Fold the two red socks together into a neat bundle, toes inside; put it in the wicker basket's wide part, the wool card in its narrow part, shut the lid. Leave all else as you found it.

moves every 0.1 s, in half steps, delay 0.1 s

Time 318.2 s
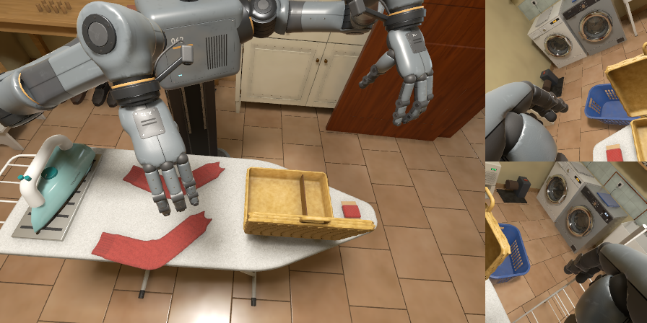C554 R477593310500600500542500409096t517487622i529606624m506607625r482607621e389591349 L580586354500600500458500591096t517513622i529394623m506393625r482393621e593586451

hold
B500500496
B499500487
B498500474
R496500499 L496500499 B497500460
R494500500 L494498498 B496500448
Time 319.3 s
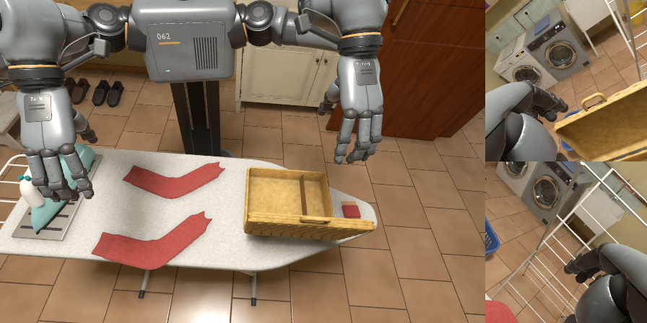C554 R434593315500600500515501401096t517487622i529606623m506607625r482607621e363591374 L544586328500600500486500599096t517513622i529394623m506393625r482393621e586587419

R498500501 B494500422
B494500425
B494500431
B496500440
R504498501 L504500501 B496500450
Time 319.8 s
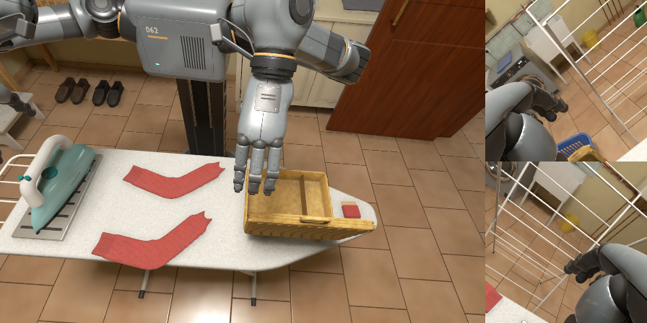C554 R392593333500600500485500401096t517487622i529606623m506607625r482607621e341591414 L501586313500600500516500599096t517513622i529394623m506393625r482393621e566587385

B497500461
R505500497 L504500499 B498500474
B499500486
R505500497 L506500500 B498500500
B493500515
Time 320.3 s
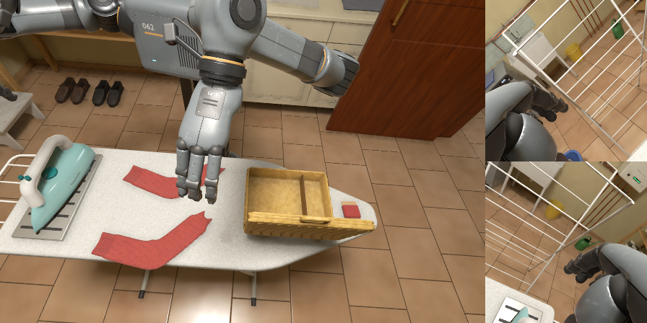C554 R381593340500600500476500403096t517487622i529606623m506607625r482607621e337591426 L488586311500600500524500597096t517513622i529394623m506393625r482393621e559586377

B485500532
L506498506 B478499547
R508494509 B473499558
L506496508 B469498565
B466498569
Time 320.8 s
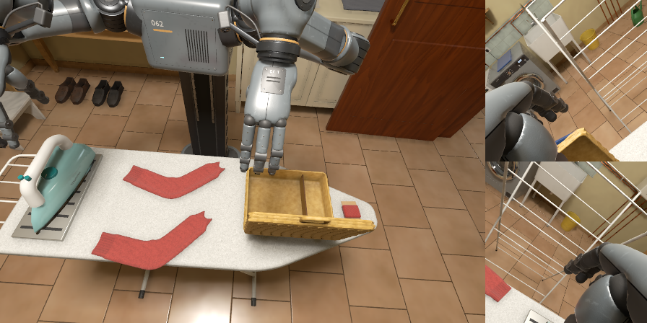C554 R403593339500600501492501400096t517487622i529606623m506607625r482607621e345591418 L514586327500600500509500600096t517513622i529394623m506393625r482393621e572586399

R498500499 L499500502 B465498571
B466498569
B469498563
B473499554
L497500495 B479499540
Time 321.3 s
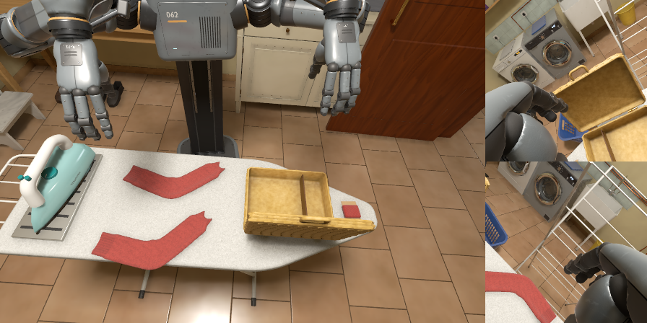C554 R442593348499600500519500402096t517487622i529606623m506607625r482607621e366591406 L552586366500600500482500598096t517513622i529394623m506393625r482393621e588586456

B487500526
R494504494 L494502492 B495500511
L495502490
L496502493
hold
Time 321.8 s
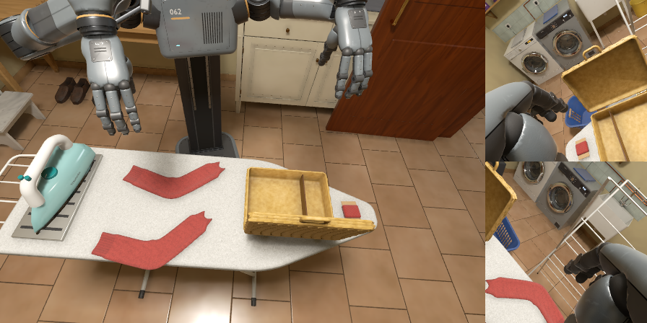C554 R447594349500600500523501403096t517487622i529606623m506607625r482607621e369591406 L556586372500600500477500597096t517513622i529394623m506393625r482393621e589587464

hold
hold
R499498502
hold
hold
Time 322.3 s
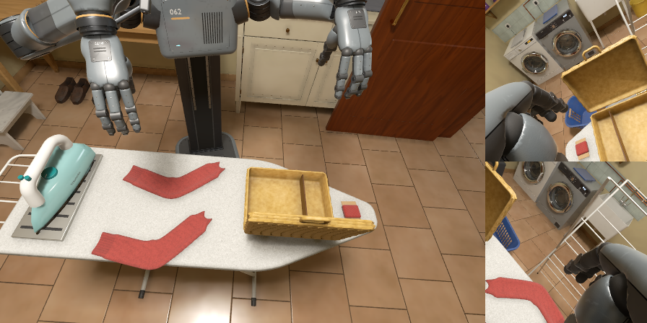C554 R447593350500600500524500403096t517487622i529606623m506607625r482607621e369591406 L556586373500600500477500597096t517513622i529394623m506393625r482393621e589587464

hold
R493506504t500502501i500498501m500498500r500498500 L484508497500504500500t500498501i500502501m500502500r500502500
R483516507t500507502i499493501m500492500r501492500 L465520491500510500500t500493502i499507501m500508500r501508500
R475526507500498500500t500511501i499489501m500488500r501488500 L448530486500514500500t500489501i499511501m500512500r501512500
R469530507t500511501i499488500m500488500r501489500 L438536483500516500500t500489501i499512500m500512500r501512500
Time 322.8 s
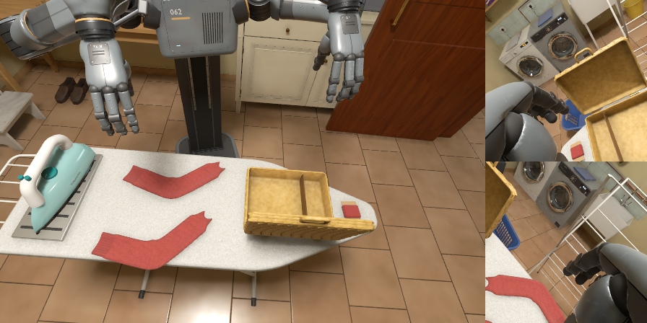C554 R445596351500600500524500403094t517491623i529601625m506602625r483601621e367592407 L552589372500600500482500598093t517509623i529399625m506398625r482398621e588588463

R468532509500498500500t500512500i499489500m500488500r501489500 L432538481500516500500t500488500i499511500m500512500r501512500
R468530509500498500500t500511500i499488500m500488500r501488500 L434540484500516500500t500489500i499512500m500512500r501512500
R470530510500498500500t500512500i499488500m500488500r501488500 L436538485500516500500t500488500i499512500m500512500r501512500
R470530510500498500500t500512500i499488500m500488500r501488500 L434538482499518502500t500488500i499512500m500512500r501512500
R468532509t500511500i499489500m500488500r501488500 L434538482499518502500t500489500i499511500m500512500r501512500
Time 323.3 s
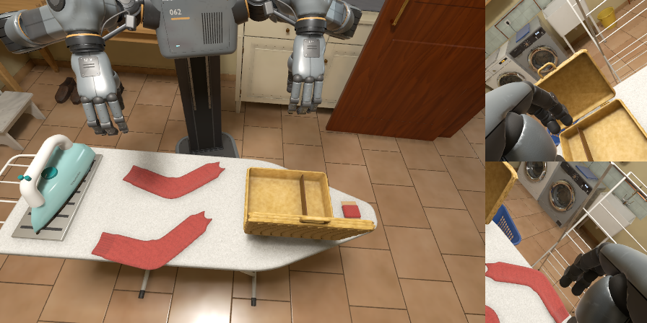C554 R437604353500600500526500403056t517510624i527581625m506583625r484583621e358594416 L534599367500600500497500600056t517490624i527419625m506417625r484418621e585593455

R468532509500498500500t500510500i500495500m500495500r500495500 L434538482500516500500t500490500i500505500m500505500r500505500
R468532509t500502500i500496500m500495500r500495500 L434538482500516500500t500498500i500504500m500505500r500504500
R470530510500498500500t500502500 L434538484500518500500t500498500r500502500
R470530510m500499500 L434540484499518502500i500502500m500501500
R470532510500498500500t500510498i500494499m500497499 L436540483498516501500t500490498i500506499m500503499
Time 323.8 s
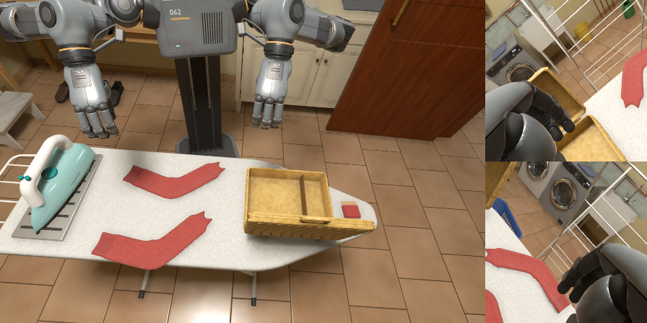C554 R427614356500600500527500404037t517519624i526572625m506573625r485572621e349592430 L514611362500600500516500599037t517481624i526428625m506427625r485427621e578600444

R468532509500498500500t500501500i500499500m500499500 L436538483500516500500t500498500i500502500m500501500
R468532509t499500500 L434538482500518500500i500499500
R470530510500498500500 L434538484499518502500e471512470
R470530508500498500500t500499500e486512533 L436538485499516502500
R474528509i500501500e487522528 L444532485498514499500
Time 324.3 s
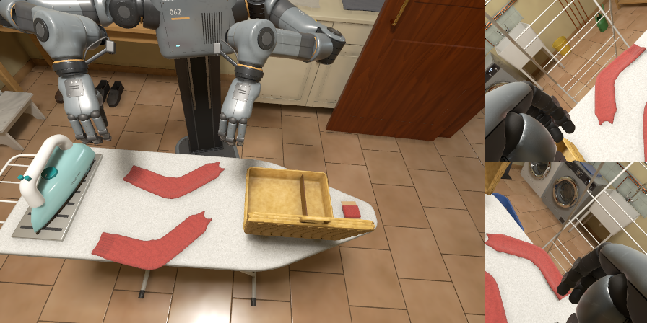C554 R419622358500600500529500404034t516522623i526571625m506572625r485572621e344591441 L496621358500600500531500595034t517478624i526428625m506428625r485428621e571604436

R477524508502498501500 L452528487498512499500
R482518505 L463520491499510502500
R489512503 L475516492499508502500
R495506503 L490508497
L498502499500500500500
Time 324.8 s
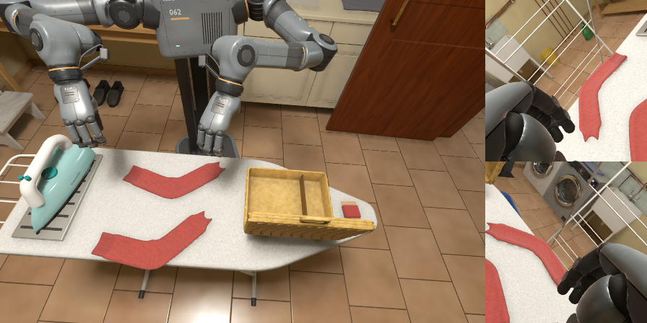C554 R415626359500600500530500405034t517521623i526572625m506572625r485572621e343596444 L487627356500600500539500592034t517478624i526428625m506428625r485428621e566606432

hold
hold
R503510476500506500500 L496510486500492500500
R503520451500514500500e512466468 L491522468500482500500
R500528431498520499500e520512448 L487532454500474500500e483502488
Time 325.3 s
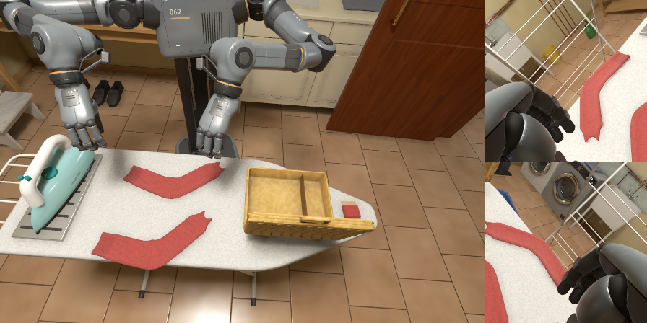C554 R415628356500600501527501404034t517521623i526572625m506572625r485572621e343594443 L486628354500600500535500594034t517478624i526428625m506428625r485428621e565607432

R504534420498522499500e527556433 L485538447500470500500e458508473
R506538412498524499500 L482540442500468500500
R507540408498526499500 L480542442500466500500
R507542408500526500500 L482544442500464500500
R508542406499526502500 L482544442500464500500
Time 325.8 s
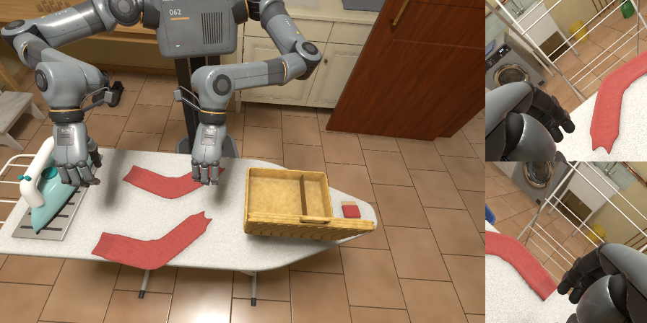C554 R416639331500600501503501400034t517521623i526572625m506572625r485572621e355608422 L481639337500600501503500600034t517478624i526428625m506428625r485428621e549609423

R507544408498526501500 L483544445498464499500
R507548410498528499500 L485546452498464499500
R504558418498524499500 L486554456500472500500
R505570430498518501500 L490568457500482500500
R501576454 L493574467498490499500
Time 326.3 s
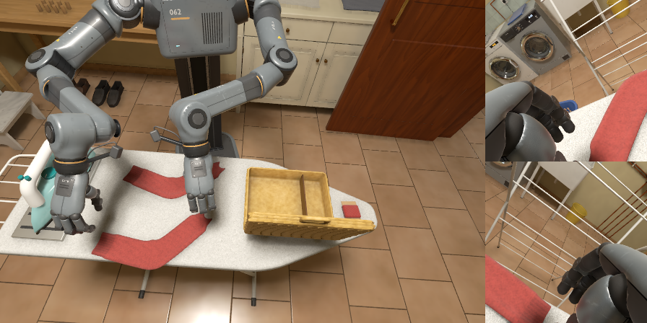C554 R418651310500600501483501402034t517521623i526572625m506572625r485572621e369616410 L478652325500600501477499597034t517478624i526428625m506428625r485428621e534611418

R499574477 L497572482
R499562491 L500560494
R499546496 L499546498e489510501
R499528498 L501526498e494502498
L501510498500500500500e496502501
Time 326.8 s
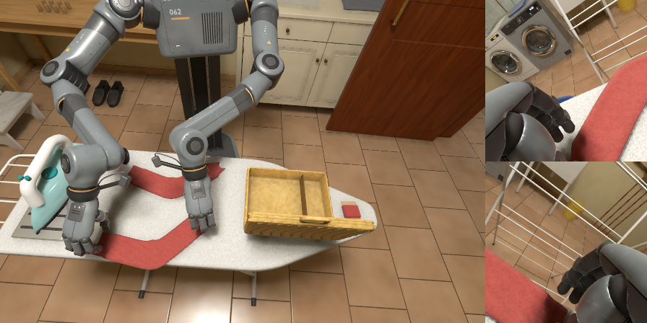C554 R418668304500600500480500402034t517521623i526572625m506572625r485572621e376623407 L477668321500600500474500597034t517478624i526428625m506428625r485428621e526616419

hold
hold
hold
hold
R500506500 L502506501
R500524500 L500524500
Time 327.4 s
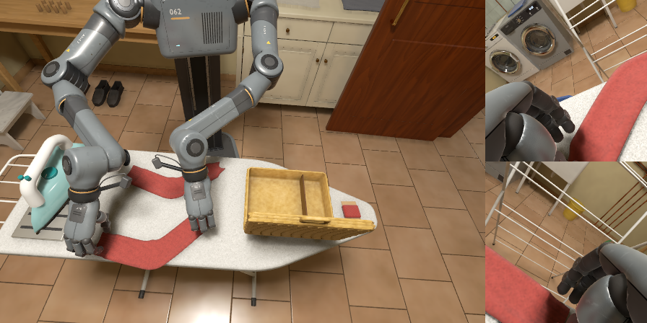C554 R418668304500600500480500402034t517521623i526572625m506572625r485572621e376623408 L477668321500600500474500597034t517478624i526428625m506428625r485428621e525616419

R500540500 L500538500
R500538500 L500538500
R500528500 L502530501
R502516501 L499518502
R501510502 L501510502
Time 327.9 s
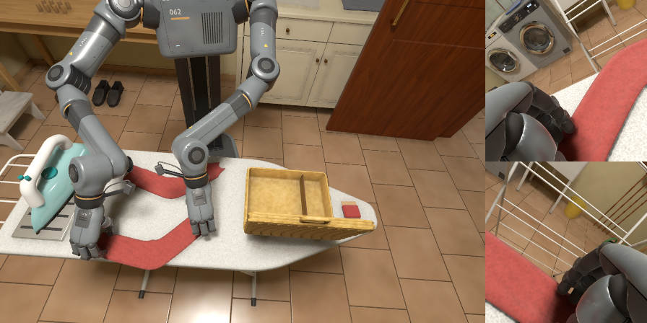C554 R418676304500600500480500402034t517521623i526572625m506572625r485572621e377626408 L477676321500600500474500597034t517478624i526428625m506428625r485428621e523619420

R499506502 L499506502m500499500
R498508499 L500508500
R500508500
R500510500m500501500
hold
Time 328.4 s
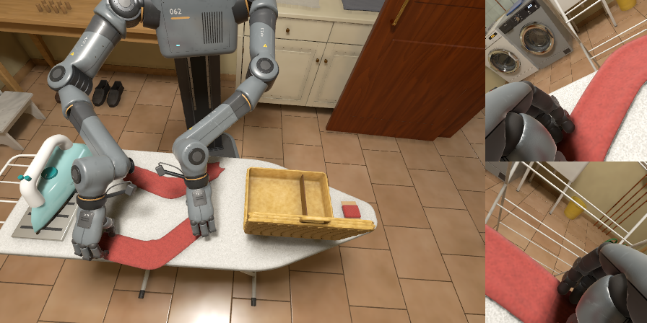C554 R418677305500600499480499402034t517521623i526572625m506572625r485572621e378627408 L477677321500600499474501597034t517478624i526428624m506428624r485428621e523620420

Rt500504500i500496500m500496500r500496500 Lt500496500i500503500m500503500r500504500
Ri500495500r500495500 L500508500t500495500i500504500m500504500r500505500
Rt500505500m500495500r500494500 Lt500494500i500505500m500504500r500505500
Rt500505500i499494500m500495500r500494500 L500510500t500495500m500504500r500505500
Rt500505500i499494500m500495500r500494500 Lt500495500i499506500m500504500r500505500
Rt500505500i499494500m500495500r501494500 Lt500495500i500501500m500504500r500505500
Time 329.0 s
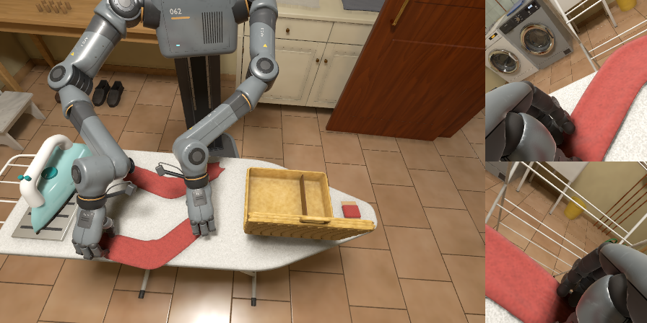C554 R418677304500600499480499402028t516523624i525568625m506567625r486566621e378627408 L477677321500600499474501597026t517473624i526429625m506432624r486433621e522620420

Rt500505500i499493499m500495500r501494500 L501510502t500495500m500505501r500505500
Rt500505500i499492499m500495500r501494500 Lt500495499m500505500r500505500
Rt500506500i499492499m500495500r501494500 Lt500495500m500505500r500505500
Rt501507500m500495500r501494500 L500508500t500495500m500506500r500505500
Rt501507500i500495500m500495500r501494500 Lm500505500r500506500
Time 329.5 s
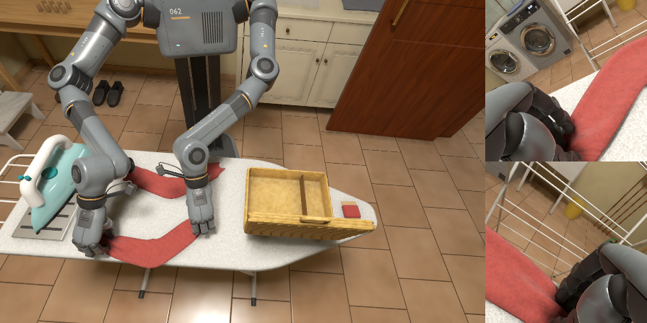C554 R418677305500600499480499402015t516528624i525560625m506559625r487556621e378627408 L477677321500600499474501597016t517466624i526429625m506438625r486441621e523620420

Rt501502499i500495500m500495500r501494499 L500510500t500495500m500506500r501506500
R497510497i500495500m500494500r500495499 Lt500495500m500506500r501506500
Ri499494500m500494500 Lt500495500m500501500r501506500
Ri500495500m500494500 Lt500494500m500500499
Rt500504499i500495499m500498499 Lt500494500
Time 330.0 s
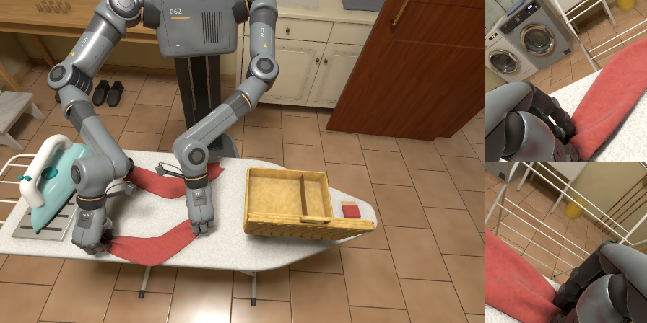C554 R418677304500600500480499402005t517530624i524551625m506551625r487548621e378627408 L477677320500600499474501597007t517460624i526431625m506443625r487451622e523620420

Rt501519495i499491496m500495497 Lt501490496i500506499m500504499r499492499
Rt503533487i499484492m500492495 Lt503476488i499515496m500510497r499492500
R500510500t505539481i498480489m500490494 Lt506465479i498523493m500514495
Ri498479489 Lt505466479i498519493m500515494r500498500
Rt506537481i498478489m500489494 Lt505467480
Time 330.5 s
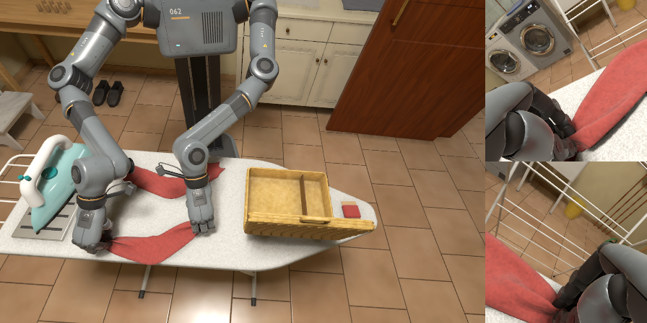C554 R418677304500600499480499402000t516535623i524549624m506548624r487548620e378627408 L477677321500600499474501597000t518452622i525437624m506442625r487444621e523620420

hold
Rt507537481i498478488m500488494
Rt507538481i498478488m500487494
hold
R499500502 L499498502
R498468508t507538480 L500468508
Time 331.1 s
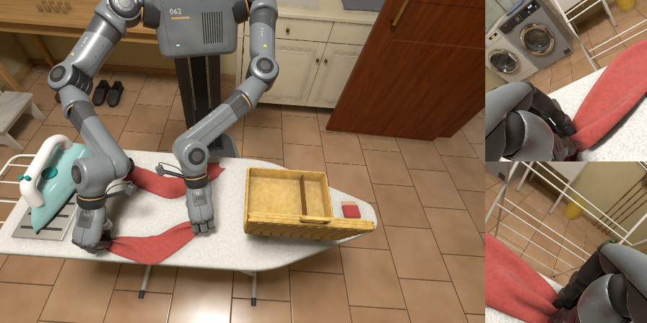C554 R418677305500600499480499402000t515536623i524548624m506548624r487548620e378627408 L477677321500600499474501597000t517452622i525437624m506442625r487444621e522620420

R498436514i498477488 L498434514502498501500
R499414518501500498500 L499414518502498501500
R499424518t507538480 L499424518502498501500
R500456508 L499456510
hold
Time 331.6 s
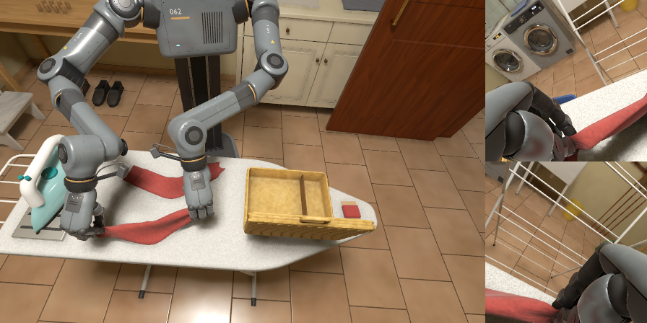C554 R417661308500600500480500402000t515536623i524548624m506549625r487548620e373622409 L476660325499600500473500596000t517452622i525437624m506443626r487444621e529616419

hold
L501502498
R499498502
hold
hold
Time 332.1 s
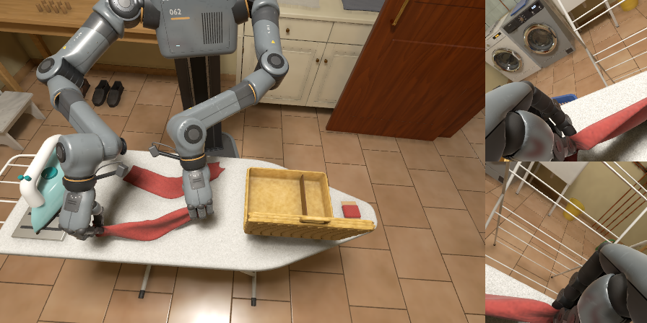C554 R417661308500600500480500402000t515536623i524548624m506549625r487548620e373621409 L476660325500600501473499596000t517452622i525437624m506443626r487444621e529615419

hold
hold
hold
R508500523500504500500 L507498519
R513500546500506500500 L513498540e545508510
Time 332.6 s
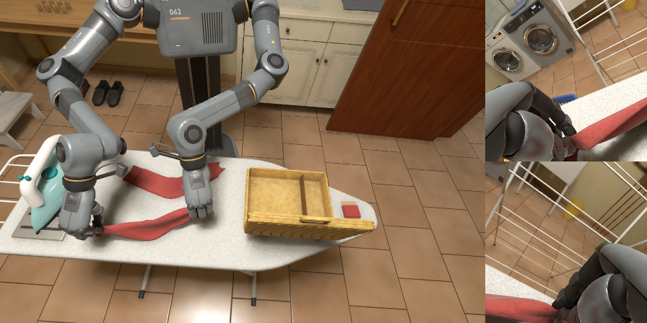C554 R418661310501600500479500402000t515536623i524548624m506549625r487548620e372622410 L477660326500600501473499596000t517452622i525437624m506443626r487444621e530616419

R519500568500508500500 L520500556
R522498580500510500500e468504528 L523498568
R522500586502512501500e471502527 L524500572
R522500586502512501500 L522500572
R520504586502510501500 L520504573
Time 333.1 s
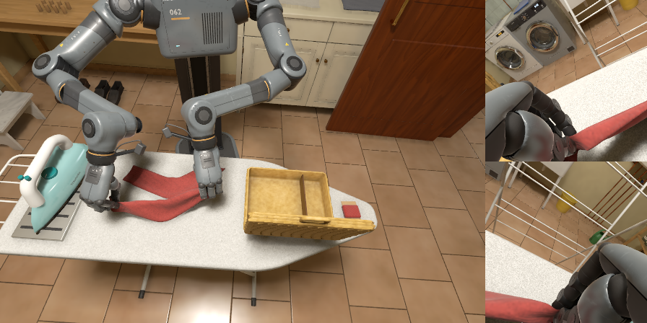C554 R423661328500600500471500404000t515536623i524548624m506549625r487548620e366623416 L482660341499600500473499596000t517452622i525437624m506443626r487444621e544619424

R515508586502510501500 L515508574501500498500
R505514587 L505516573
R498520581 L498520568e527514523
R495524557 L495524551e516510515
R494526532 L495524530e507512512
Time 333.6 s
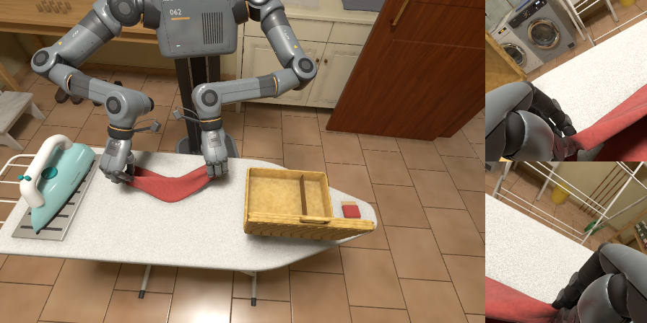C554 R425665351500600500466500406000t515536623i524548624m506549625r487548620e358626427 L484664361500600500473500596000t517452622i525437624m506443626r487444621e556626433

R497532524 L497532524
R498538529 L496536526
R496536528 L498536527
R497530522 L497530522
R498524514 L498524514
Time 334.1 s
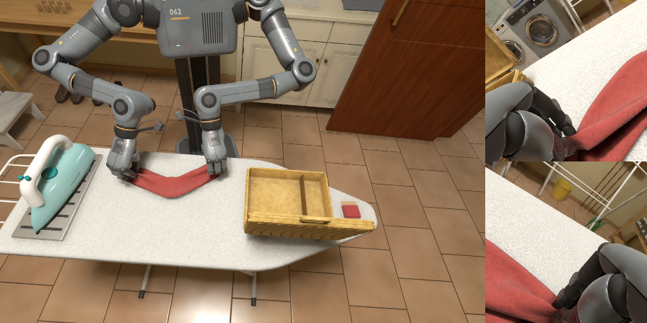C554 R424673357500600501466500406000t515536623i524548624m506549625r487548620e356627431 L484672367500600501473499596000t517452622i525437624m506443626r487444621e557629436

R500520508t507538481m500487493 L498518508t505468480m500514493
R499510504t505528488i499488494m500495496r500505501 L499512504t503480488i499512496m500508495r500497500
Rt503507497i501507501m500509499r499511501 Lt500503498i500503499m500498498r499491500
Rt502491500i502518501m500514500r499515501 Lt499521501i500496501m500490499r499491500
Rt502487501i502519501m500518500r498517501 Lt499524502i501494501m500489500r499490500
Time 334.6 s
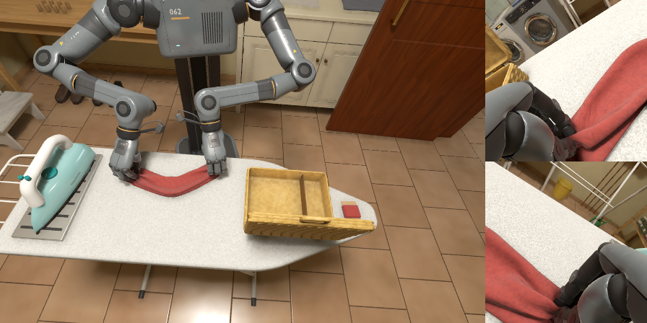C554 R424676359500600501466501406001t516538622i524555625m506556624r486558621e355628433 L483675369499600501473499596001t517456621i525438623m506440624r486437621e557631438

Rt501485502i502517499r499511500 Lt499522502
Rt500493501i501507499m500507500 Lt500509501m500497500
Rt500498500i500501500m500501500r500501499 Lt500501500r500499500
R500496500t500499500i500500501m500501500r500502499e497492497 L502494501t500501500i500498500m500498500r500497500
R500472500t500494500i501506500m500507500r499507500e494484494 L502472501t500507500i501492500m500492500r499492500
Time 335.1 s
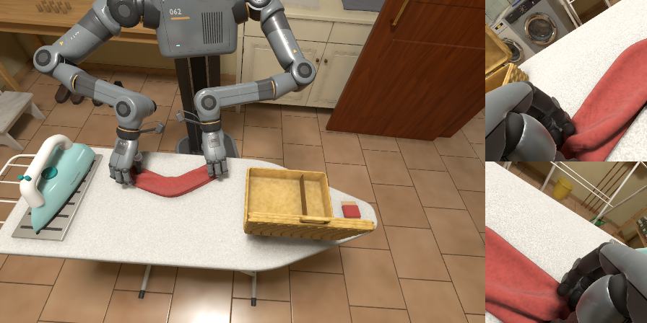C554 R424676359500600501466501406028t517525624i526569625m506568625r485568621e355628433 L483675369499600501473499596028t517476623i526431624m506431624r485431621e557631437

R500450500500498500500t500498500i500502500m500502500r500503500 L500450500500502500500t500513500i501487500m500487500r499487500
R498452501498486499500t500494500i501506500m500506500r499506500 L499452502498514499500t500512500i501488500m500488500r499488500
R498470501496474499500t500492500i501507500m500507500r499507500 L504468501498524499500e528476504
R497484503496468499500 L506484502498532501500
R498492501496464499500 L504492501495536503500
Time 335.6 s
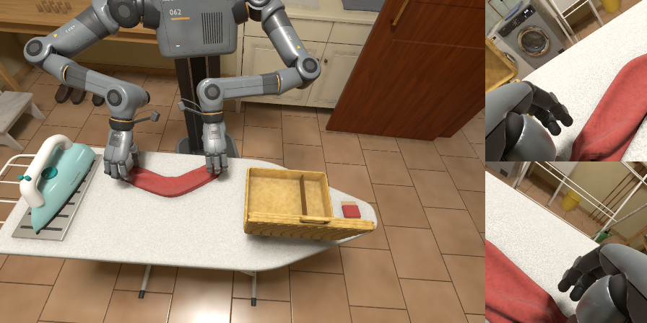C554 R423667359501600499481499402047t517515624i526578625m506578625r485579621e351620435 L484666369499600499488501599055t516489623i527417625m506417624r484417621e562626438

R498496501496462499500 L504498501495538503500
R496498501496464499500m500501500r500501500 L504498501496538501500
R496498501496464499500 L502498501496536501500
R496500501494462498500 L502498501495536503500
R495500503495462496500 L504500501497536503500e528480519
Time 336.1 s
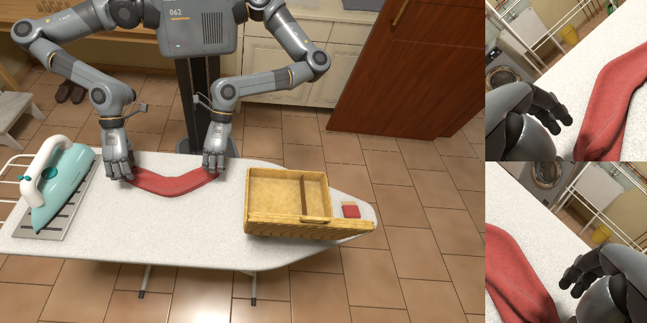C554 R422666359503600495516495401050t517514624i527580625m506580625r484580621e345610442 L484665369497600496523505597055t516489623i527417625m506417624r484417621e570623443

R495500503497464497500 L506500502497538503500
R496500501496464499500 L504500501495538503500
R496500499496464499500e495448503 L504500501496536501500
R496500501496464499500 L504500501496536501500
R496500501496462499500 L504500501495538503500
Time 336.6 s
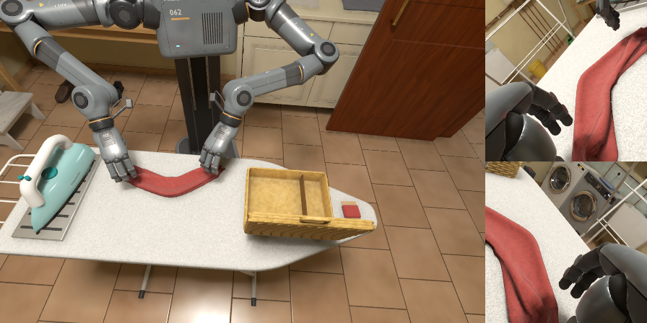C554 R421666360506600493546491411050t517513624i527580625m506580625r484580621e343599444 L485665370495600494552508585055t516489623i527417625m506417624r484417621e575619446

R496502501496462499500 L504498499497538503500
R496500501496464499500 L504498501498536501500e509462497
R496500501496468499500 L502500501498532501500
R494500498496474499500 L502500501498528501500
R496500499498480499500 L502500501498520501500
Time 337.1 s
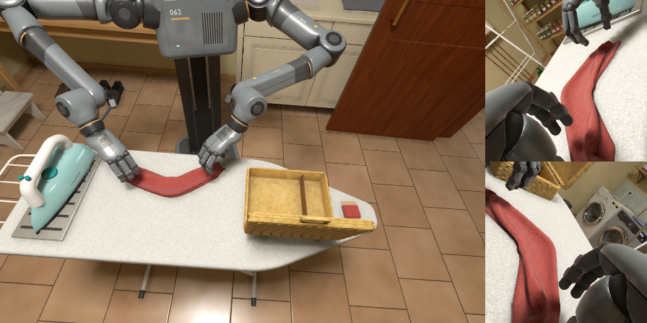C554 R420667360509599492572488431050t517513624i527580625m506580625r484580621e344588443 L486665370491599493577512563055t516489623i527417625m506417624r484417621e578611446

R498500501498484499500 L502500501498514501500
R499500502
L500500500500502500500
hold
hold
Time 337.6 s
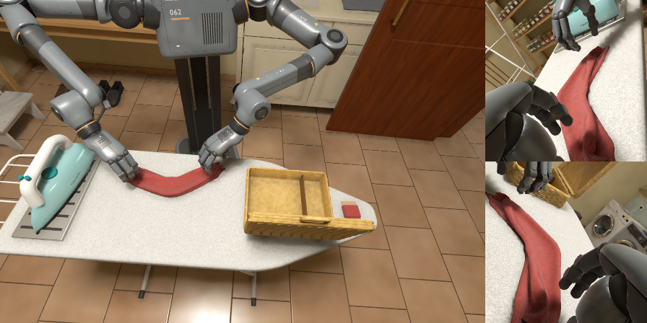C554 R420666360511599491578486438050t517513624i527580625m506580625r484580621e344586442 L486665370489599493582513556055t516489623i527417625m506417624r484417621e578609446

R502514501 L498516499
R504540499501500498500 L496542499
R502554499 L497556497
R501548498 L499550498
R501534498 L498536499
R502518501 L500520500
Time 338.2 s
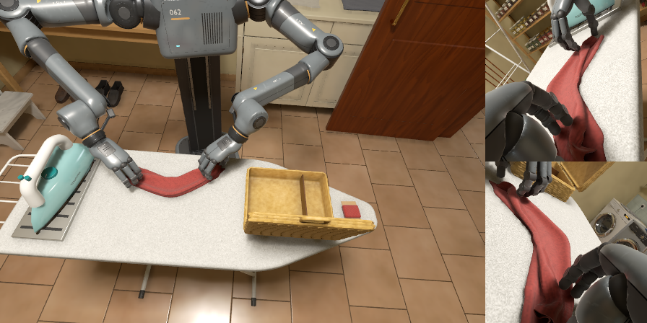C554 R421676359512599492577486438051t517513624i527580625m506580625r484580621e344596441 L486676369489599493582513556055t516489623i527417625m506417624r484417621e576615445

L502512501
R498510499
R498508499 L501510498t501501501
L501508498
Rt501502500i500499500m500499500r500495500 Lt501496500i500501500r500505500
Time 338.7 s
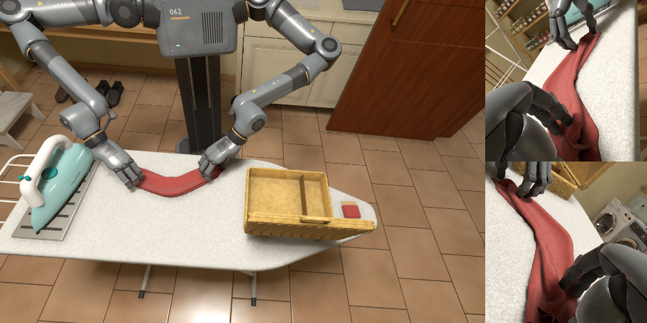C554 R421676360511599492578486438050t516514623i527580625m506580625r484580621e344596441 L485677370490599493582512556055t516489623i527417625m506417624r484417621e576615445

R502508499499500498500t501509500i500495500m500497500r501494500 L499510498499500502500t501490499i500505500m500502500r501506500
R503508497t502519498i499490499m500495499 L497510497t502478497i499511499m500506499
R504508495499500498500t504532493i499483497m500491498r500497500 L495508496499500504500t503465492i499518497m500510498r500503500
R504506493497500497500t503530491i499483496m500489497r500496500 L495506494t504462488i498521496m500513498r500504500
R504502495497500495500t502520493i499486497m500489498r501493500 L495502494497500503500t502476491i499516496m500512498r501508500
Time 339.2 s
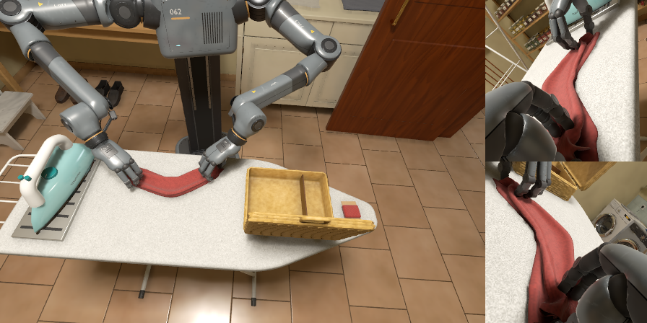C554 R421677359512599491578485439017t518537620i525566623m506573623r485574621e344598441 L485678369489599493582513556019t518463619i526431623m506425623r485423621e575616445

R502500499497500495500t501509497m500492499r501492500 L497502497t500492498i499509498m500509499r501510500
R504502499t500502500i500494499m500495500r501493500 L496502499497500503500t500501502i499506499m500505500r501509500
R505506497497500497500t500503500i499493499m500496501r501494500 L497504497t500505503i500504500m500502501r501507500
R506508495497500497500t500500501i500495499r500495500 L497506497499500504500t500507504i500502501r500505500
R504508495497500495500t501506499i499492498m500496500r500496500 L497508497499500504500m500501501r500504500
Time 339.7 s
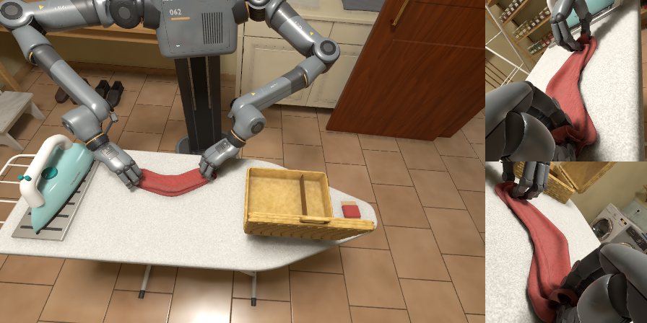C554 R423678358515598489577481439002t518544618i525561623m506563622r486564621e344599441 L484678368487599491582516555004t518456618i525438622m506435623r486434621e575617445

R503508497495500494500t501502500i500496499m500498500r500496500 L497508497497500503500t499504502
R503508497t502510497i499491498m500497500 L497508497497500503500t500497500i500503500m500502501r500502500
R504508495499500498500t502513495i499489497m500496499r500498500 L495510494498500506500t500494499i500504499m500503500r500502500
R504510493t503522489i499484493m500493497r500498500 L495510494498500506500t502485494i499509497m500506498r500502500
R504510493t504524488i499482493m500492497r500498500 L495510494t502482492i499511496m500507498r500502500
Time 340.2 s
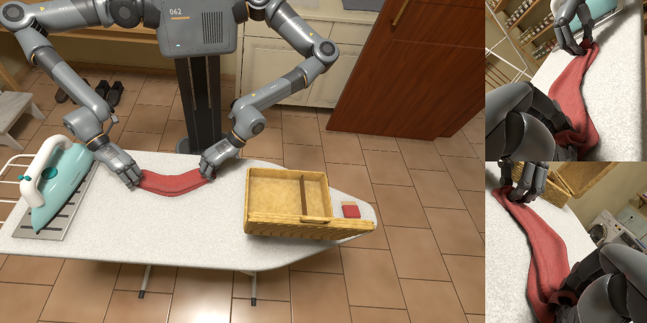C554 R423678358519597485576476440000t518543620i525559623m506560623r486559621e344601441 L482678368482598488581521555003t518459620i525440623m506438623r486439621e575618446

R504510495t504524487i498482492m500491497r500498500 L495510494499500502500t504476488i499516494m500508497r500502500
R504510495t504524487i498481492r500498500 L495510494t504475486i499517493m500508497
R504508495t504525486m500491496r500498500 L495510494500500500500t504474486i499518493m500508497r500502500
Ri498480491m500491496 L494510494t504474486m500509497r500502500
Li498519493
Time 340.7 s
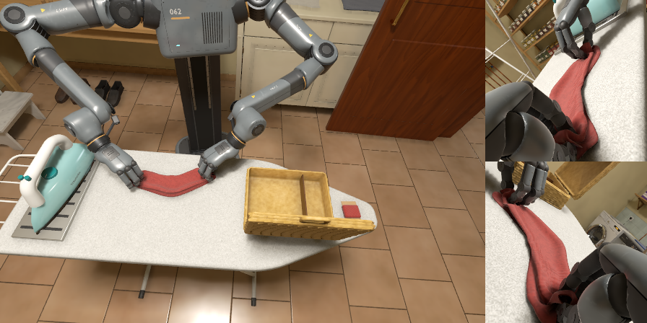C554 R424678357519597485576476440000t517545619i525559624m506559623r487556621e344602441 L481678367480597486580524555000t517456620i525441623m506440623r486442621e574620446

Rt504526486r500499500 Lt504473485m500509497r500502500
Rm500490496 Li498520492
Lt505472485m500510497
Ri498479491 Lm500510496r500501500
Li498520491r500501500
Rr500499500 Lt505471484m500510496r500502500
Li498521491
Ri498479491
R501508498
Rm500489496
Rt505527485
Ri498478490
Rm500489495r500499500
Rt505528485 L495500494506500495500
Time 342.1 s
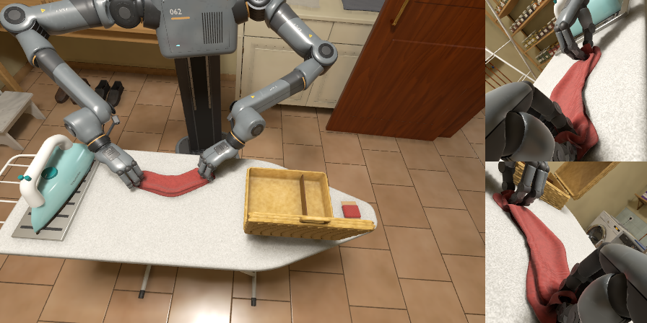C554 R425678357519597485576476440000t517544620i525558624m506558624r487554621e344602441 L481678367480597486580524555000t517457621i525441624m506442624r487446621e574620446

L488482490510500486500
L479460485515500479500m500511495
L470438480518500474500t505471484
Rt505528484 L463436476521500473500
Ri498477490 L454442473520502475500
